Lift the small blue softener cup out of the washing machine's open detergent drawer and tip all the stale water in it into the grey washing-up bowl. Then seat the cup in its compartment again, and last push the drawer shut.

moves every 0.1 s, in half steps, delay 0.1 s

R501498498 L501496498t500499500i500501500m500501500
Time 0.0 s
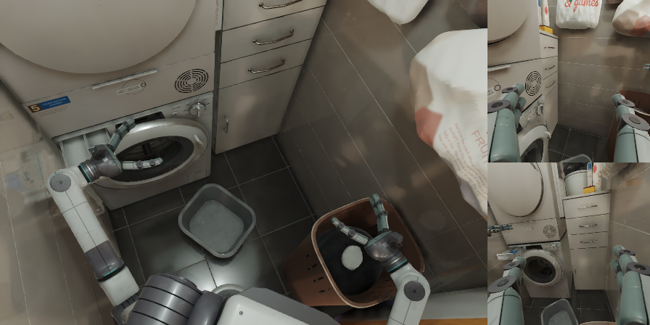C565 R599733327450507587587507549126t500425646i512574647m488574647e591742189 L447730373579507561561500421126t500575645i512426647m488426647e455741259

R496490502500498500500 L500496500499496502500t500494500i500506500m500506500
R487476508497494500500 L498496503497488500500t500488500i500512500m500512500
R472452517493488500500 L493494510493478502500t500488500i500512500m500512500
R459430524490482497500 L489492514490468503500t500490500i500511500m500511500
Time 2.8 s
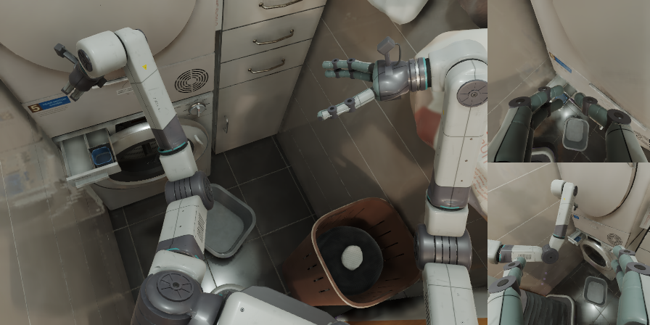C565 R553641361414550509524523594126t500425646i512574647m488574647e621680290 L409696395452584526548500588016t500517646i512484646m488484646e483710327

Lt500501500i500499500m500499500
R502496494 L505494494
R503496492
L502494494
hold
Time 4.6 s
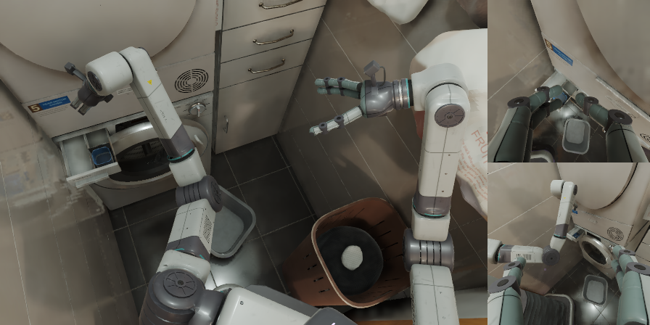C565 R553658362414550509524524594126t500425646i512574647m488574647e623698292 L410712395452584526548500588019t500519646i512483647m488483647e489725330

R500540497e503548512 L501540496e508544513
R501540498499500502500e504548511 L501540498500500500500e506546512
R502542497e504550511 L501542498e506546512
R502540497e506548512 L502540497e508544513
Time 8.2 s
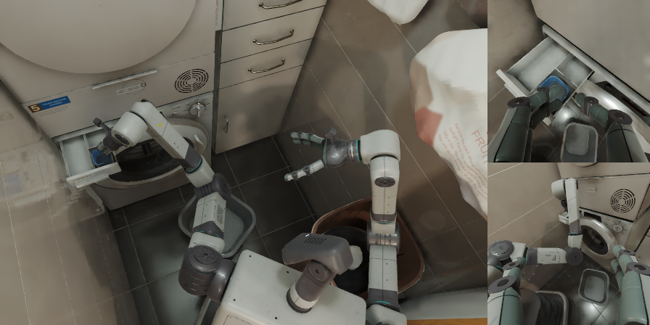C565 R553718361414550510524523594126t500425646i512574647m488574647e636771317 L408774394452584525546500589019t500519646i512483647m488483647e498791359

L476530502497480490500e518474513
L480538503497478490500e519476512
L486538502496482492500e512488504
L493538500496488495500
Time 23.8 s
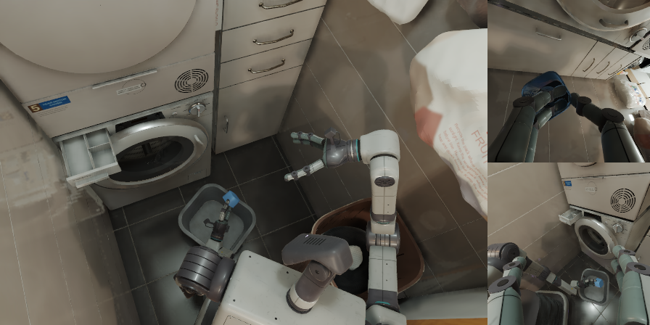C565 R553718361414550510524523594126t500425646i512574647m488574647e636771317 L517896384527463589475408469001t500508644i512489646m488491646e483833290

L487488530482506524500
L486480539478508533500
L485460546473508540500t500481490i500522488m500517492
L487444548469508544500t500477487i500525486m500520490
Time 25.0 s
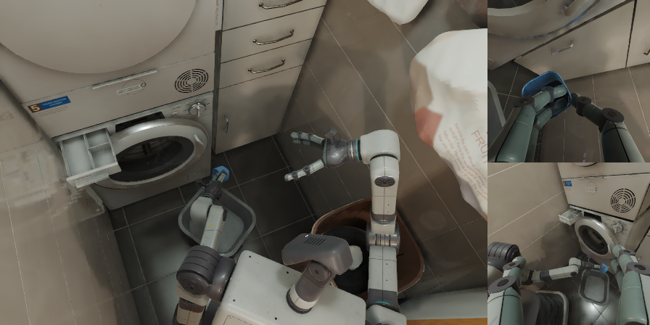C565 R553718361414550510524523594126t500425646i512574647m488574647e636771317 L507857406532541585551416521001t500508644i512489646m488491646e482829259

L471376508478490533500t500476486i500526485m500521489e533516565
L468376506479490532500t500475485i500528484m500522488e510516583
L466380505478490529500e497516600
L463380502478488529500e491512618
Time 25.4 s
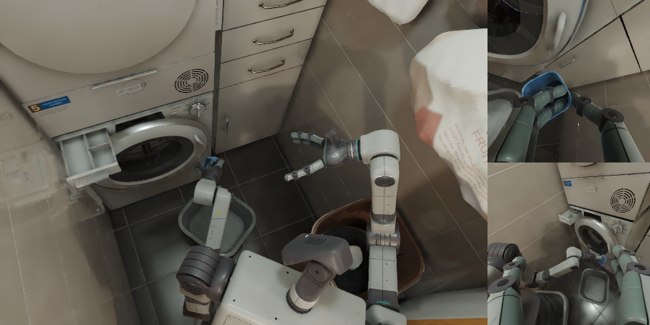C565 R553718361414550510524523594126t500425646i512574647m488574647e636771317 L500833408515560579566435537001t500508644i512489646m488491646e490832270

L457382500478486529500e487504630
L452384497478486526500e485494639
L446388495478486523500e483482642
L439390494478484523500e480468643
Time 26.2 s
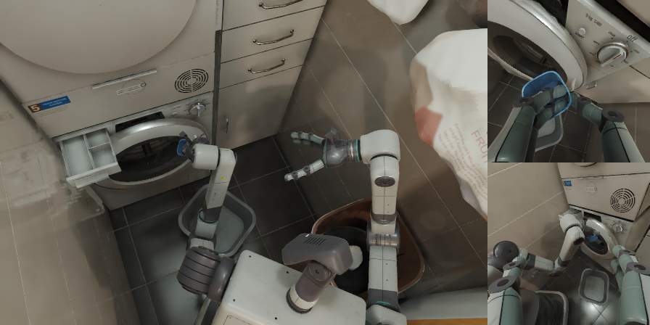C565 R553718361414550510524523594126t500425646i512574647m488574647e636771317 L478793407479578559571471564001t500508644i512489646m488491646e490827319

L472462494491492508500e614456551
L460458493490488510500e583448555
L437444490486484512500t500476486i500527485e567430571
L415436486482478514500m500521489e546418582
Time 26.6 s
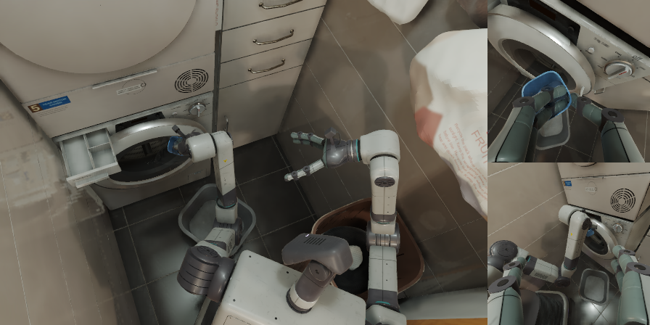C565 R553719361414550510524523594126t500425646i512574647m488574647e636771317 L469785405471581551567479571001t500507644i512489646m488491646e513818331

L402436484480476513500t500479488i500525486m500519490e530414580
L393446482482474514500t500476486i500527485m500521489e519416572
L389458481484474511500t500475485i500528484m500522488e513418562
L386470482486474509500e506422555
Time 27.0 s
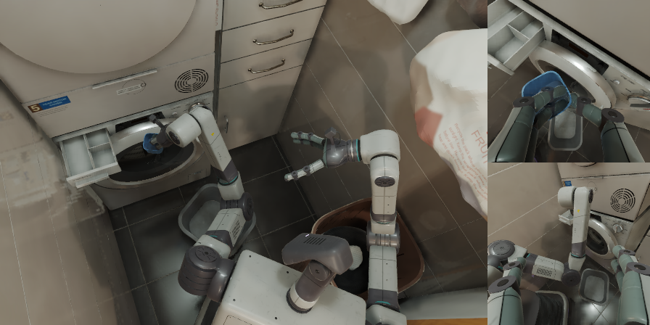C565 R553718361414550510524523594126t500425646i512574647m488574647e636771317 L448774402457584534556495583001t500508644i512489646m488491646e520800347

L382480481487472508500e494426551
L386492482488474509500e485434544
L392500484491476506500e466458535
L402504487494480505500e448482526
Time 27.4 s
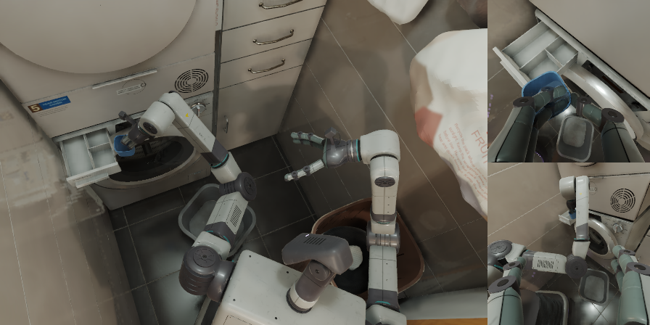C565 R553718361414550510524523594126t500425646i512574647m488574647e636771317 L424772398450585517540505592001t500508644i512489646m488491646e520784358

L414506485496482505500t500476486i500527484
L425508486498484503500t500482490i500523487m500517491
L443508489499488502500t500484492i500521489m500515493
L462504494499492502500
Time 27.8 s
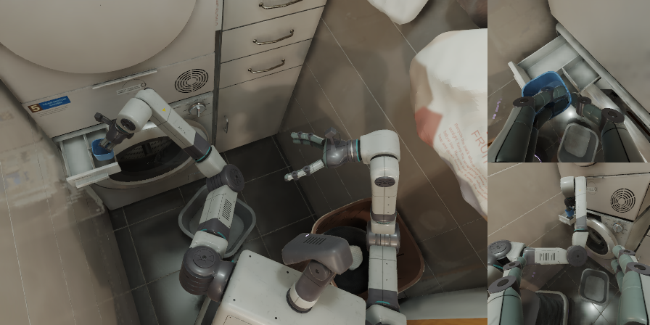C565 R553719361414550510524523594126t500425646i512574647m488574647e636771317 L407774396447584508528509596001t500508644i512489646m488491646e508781363

L482500494
hold
L502496497502500501500
hold
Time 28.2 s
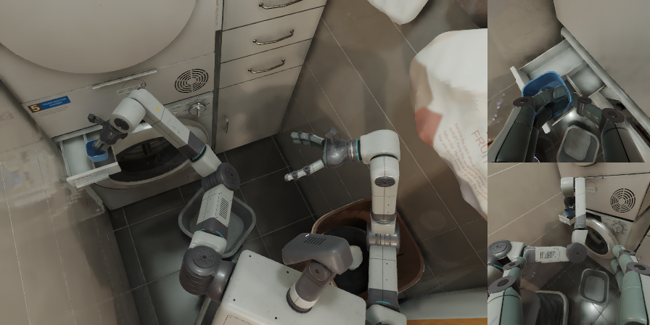C565 R553718361414550510524523594126t500425646i512574647m488574647e636771317 L403775395446584506526509596001t500508644i512489646m488491646e505781364

L502500497501500498500
L501508496506502492500
L501518496510504487500
L500526497510504487500
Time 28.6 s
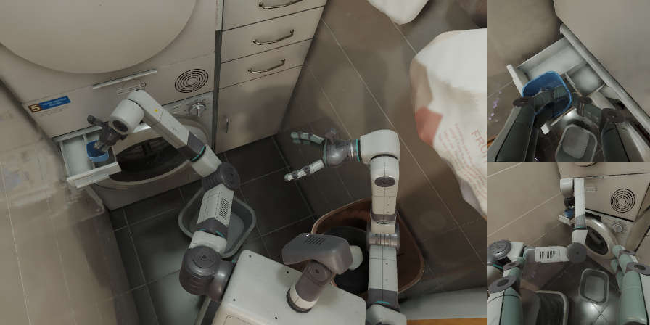C565 R553718361414550510524523594126t500425646i512574647m488574647e636771317 L403777395449586509526506596001t500508644i512489646m488491646e505780364

L500534497507504488500
L501540496
L502540497
L503536500
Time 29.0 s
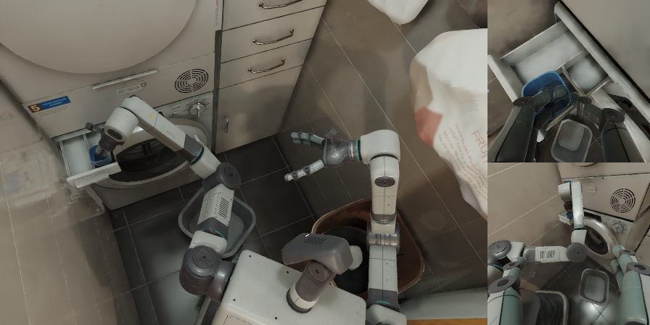C565 R553718361414550510524523594126t500425646i512574647m488574647e636771317 L403785395456589513529500596001t500508644i512489646m488491646e505781364

L503530500
L504524498
L502514497
L501506498t500481490i500522488m500517492
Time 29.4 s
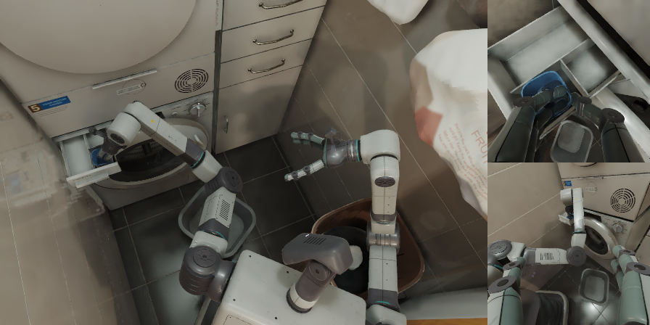C565 R553718361414550510524523594126t500425646i512574647m488574647e636771317 L403791395455588513528500596001t500508644i512489646m488491646e507785362

L503504500500500500500t500478488i500524487m500519490
Lt500476485i500526485m500522488
Lt500474484i500527484
Lt500484492i500517492m500514494
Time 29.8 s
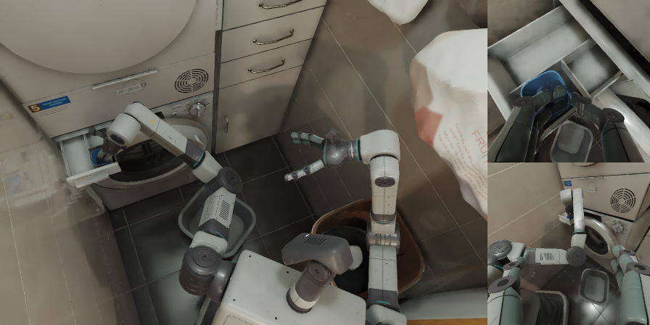C565 R553718361414550510524523594126t500425646i512574647m488574647e636771317 L403792395455588513528500596001t500508644i512489646m488491646e507785362

Lt500497499i500503499m500503499
Lt500501500i500499500m500499500
Lt500502500i500499500m500499500
Lt500503500i500499499m500499499
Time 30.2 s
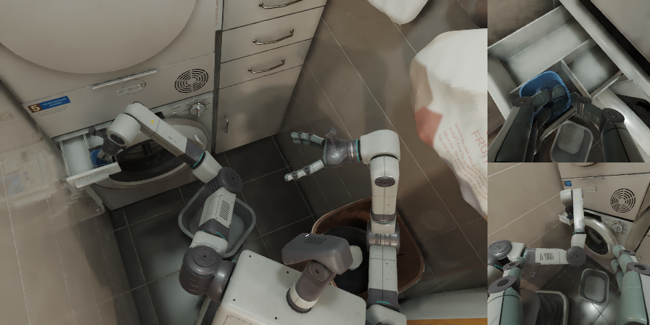C565 R553718361414550510524523594126t500425646i512574647m488574647e636771317 L403792395455588513528500596003t500508644i512487647m488488647e507785362

Lt500504500i500499499m500499499
Lt500504501
Lt500505502
Lt500506502
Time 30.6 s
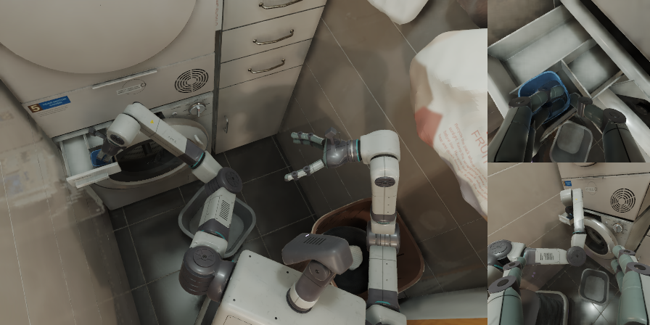C565 R553719361414550510524523594126t500425646i512574647m488574647e636771317 L403792395455588513528500596005t500508643i512485646m488487646e507785362

Lt500507503
L506498499
L506496499t500508503i500501501
L506490502t500508503
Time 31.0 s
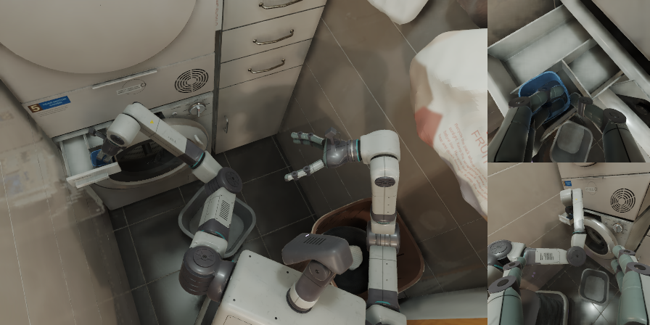C565 R553718361414550510524523594126t500425646i512574647m488574647e636771317 L403792395455588513528500596006t500509643i512485646m488487646e507785362

L506478505t500508502
L508462506t500508502i500501500
L509450502
L510444487502504501500t500501500
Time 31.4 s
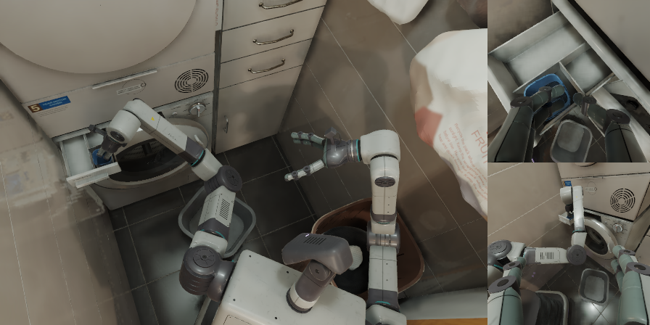C565 R553719361414550510524523594126t500425646i512574647m488574647e636771317 L404787396455588513528500596013t500516645i512486647m488487646e507783363

L512444467504510505500t500498500m500499501
L513456452504514508500
L513474452502512507500
L510488463502506504500
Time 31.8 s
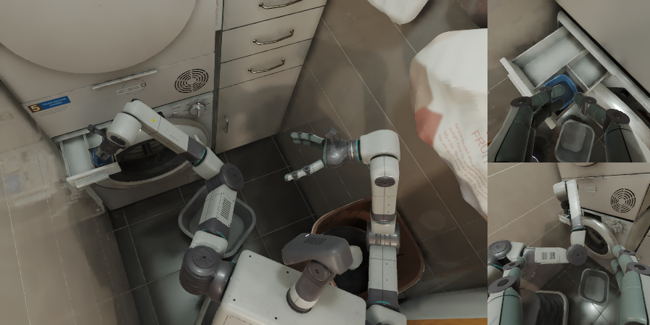C565 R553718361414550510524523594126t500425646i512574647m488574647e636771317 L406778390453586518535499594012t500515645i512486647m488486647e508781363

hold
L503496492
hold
hold
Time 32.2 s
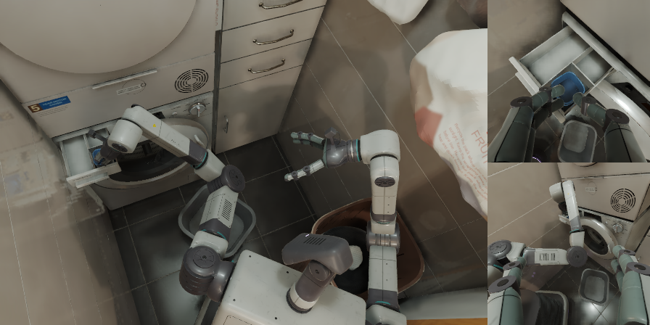C565 R553718361414550510524523594126t500425646i512574647m488574647e636771317 L406778386453586520537499593012t500515645i512486647m488486647e509782363

hold
L509496482t500498500i500502500m500502500
L516498462502502501500t500495500i500505500m500506500
L521504436502508504500t500495500i500505500
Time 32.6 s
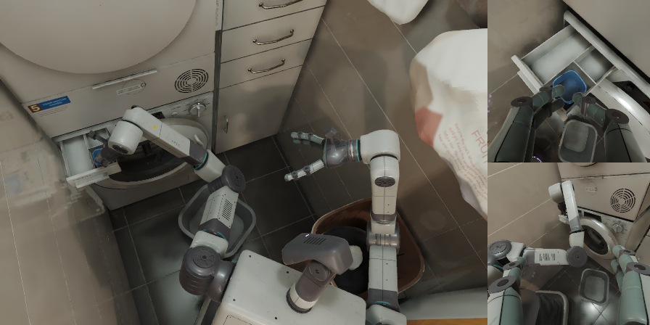C565 R553718361414550510524523594126t500425646i512574647m488574647e636771317 L408778383453586520537499593008t500513645i512487647m488487647e510782362

L523510417504514505500t500495500i500505500m500506500
L521524406506522509500t500495500i500505500m500506500
L513536410508528513500t500495500i500505500
L505548424510532517500t500496498i500504498m500504498
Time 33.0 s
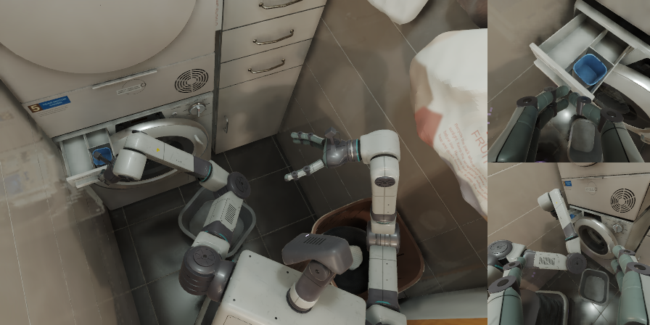C565 R553718361414550510524523594126t500425646i512574647m488574647e636771317 L411782368451582528548498588000t500508646i512493647m488494647e514787359

L497552440510532517500t500486493i500511495m500512494
L490556467508526513500t500476485i500519490m500520489
L484552495504518508500t500474483i500520489m500521488
L481536518t500482489i500514493m500516492
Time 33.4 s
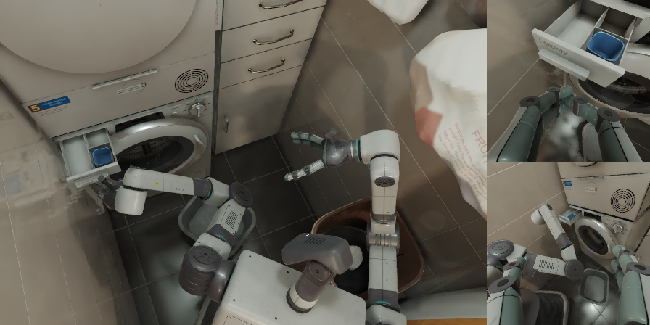C565 R553718361414550510524523594126t500425646i512574647m488574647e636771317 L410794359450575543565499576000t500502643i512498645m488498645e518796352

L480520533500504503500t500490494i500508496m500510495
L484504538t500496497i500504498m500504498
L485498536t500502501i500499501m500499501
L484494541t500502501i500498501m500499501
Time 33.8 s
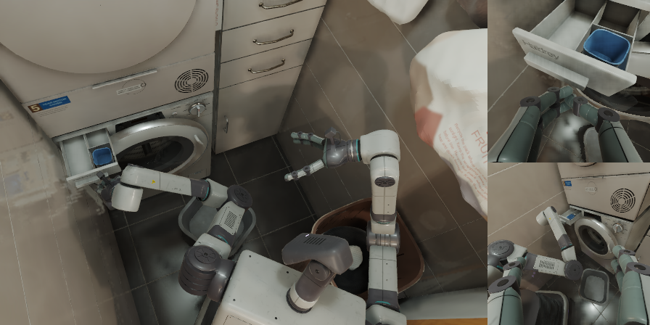C565 R553718361414550510524523594126t500425646i512574647m488574647e636771317 L406798367450574545567500574000t500503643i512497645m488498646e517798351

L478494549t500502500m500499500
L474494561
L471494568
L469494574
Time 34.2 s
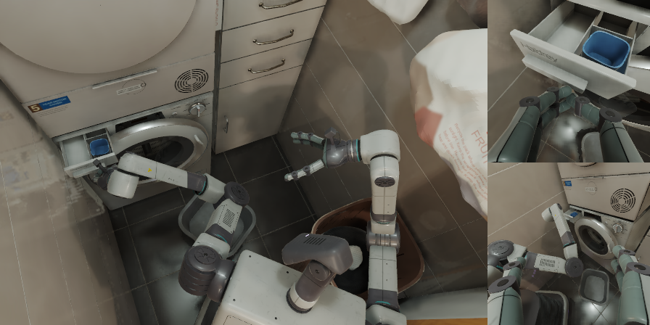C565 R553718361414550510524523594126t500425646i512574647m488574647e636771317 L401798377450574545567500574000t500505643i512496646m488497646e514797353

L469494574
L470496570
L473496565
L477494553
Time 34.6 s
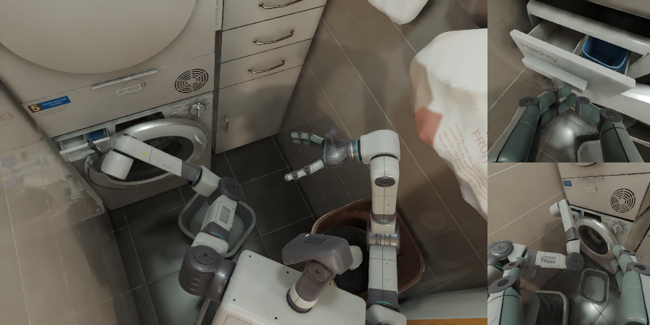C565 R553718361414550510524523594126t500425646i512574647m488574647e636771317 L394798392450574545567500574000t500505643i512496646m488497646e509794356

L483494542
L487496530i500501500
L490496523
L495496514
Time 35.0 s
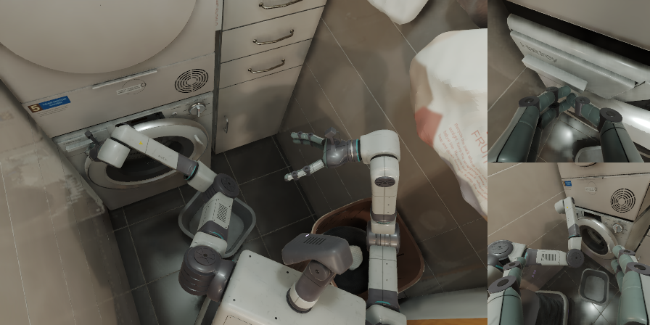C565 R553718361414550510524523594126t500425646i512574647m488574647e636771317 L391798401450574545567500575000t500505643i512495646m488497646e505792358

Li500501500
hold
L497494508i500502500
L496494505
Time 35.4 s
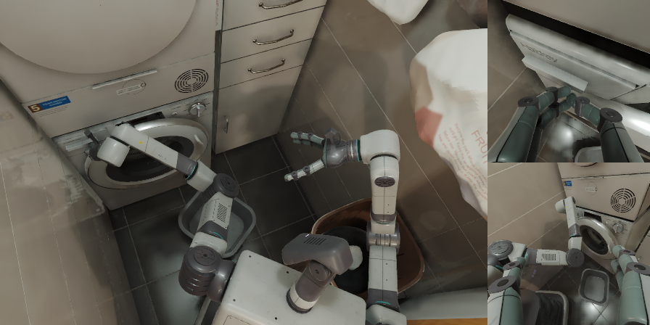C565 R553718361414550510524523594126t500425646i512574647m488574647e636771317 L391798401450575544566500575000t500505643i512495645m488497646e504792358

L502494494t500509502i500493502m500490502
L510494480t500526503i500477503m500473503
L524494458500500500500t500534502i500468501m500468502
L537490440t500529500i500472500m500472500
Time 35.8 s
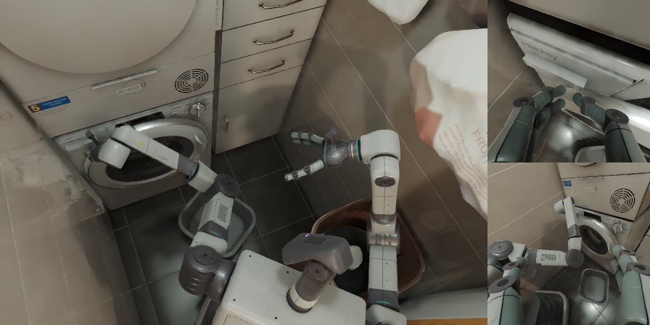C565 R553718361414550510524523594126t500425646i512574647m488574647e636771317 L392798399450574545567500574021t500521646i512482648m488482648e505792358

L553486430i500482499m500482499
L565482427t500507499m500491498
L575480431m500496499e560514470
L577476438t500499500m500499499e561510469
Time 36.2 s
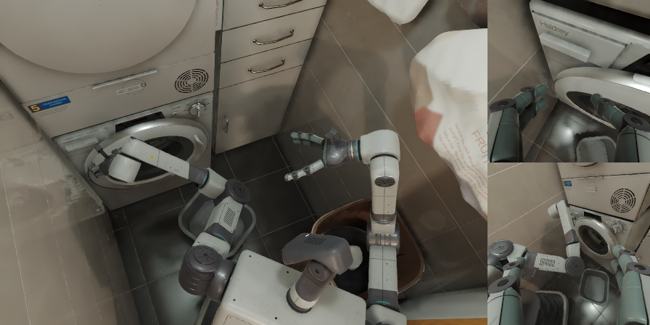C565 R553718361414550510524523594126t500425646i512574647m488574647e636771317 L403796386450574545567500575066t500543645i512460647m488460647e515794354

L573474450t500499500e560504467
L566476462e554500471
L554480471
L537484480
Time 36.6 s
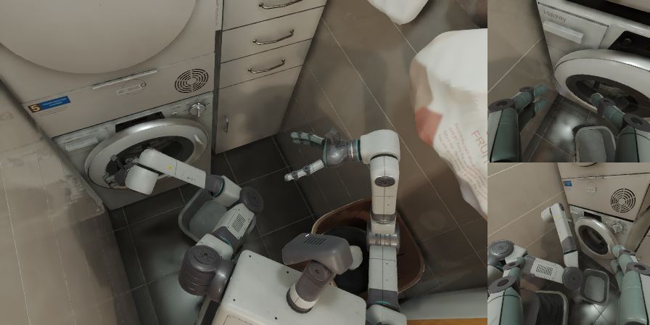C565 R553718361414550510524523594126t500425646i512574647m488574647e636771317 L418792376450574545567500575066t500542645i512459647m488459647e526795348

L521488488
hold
hold
L501496498
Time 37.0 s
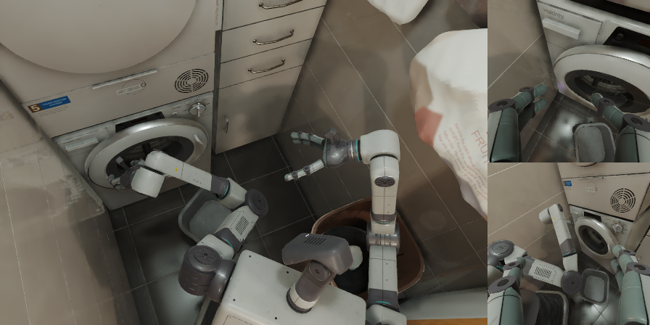C565 R553719361414550510524523594126t500425646i512574647m488574647e636771317 L421791375450574545567500575066t500542645i512459647m488459647e531795346

hold
hold
hold
hold
